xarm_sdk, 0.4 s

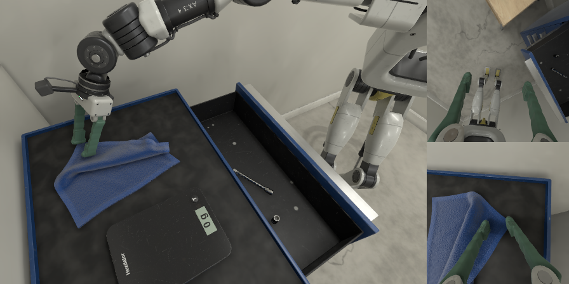R 595 -946 183, 44 -24 -86, -47 -88 1, 40. L 513 -35 332, -8 0 -100, 0 -100 0, 124. Camera 837 -551 668, -59 -12 -80, -27 96 6
right.set_servo_cartesian([594.8, -945.6, 182.6, 179.6, -30.3, -28.0])
right.set_gripper_position(273)
left.set_servo_cartesian([513.4, -34.9, 331.8, 179.9, 4.5, 0.0])
left.set_gripper_position(850)

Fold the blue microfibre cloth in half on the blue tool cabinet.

right.set_servo_cartesian([600.7, -934.9, 176.0, 179.7, -30.1, -28.0])
right.set_gripper_position(135)
left.set_servo_cartesian([514.7, -36.5, 331.0, 180.0, 4.5, 0.0])
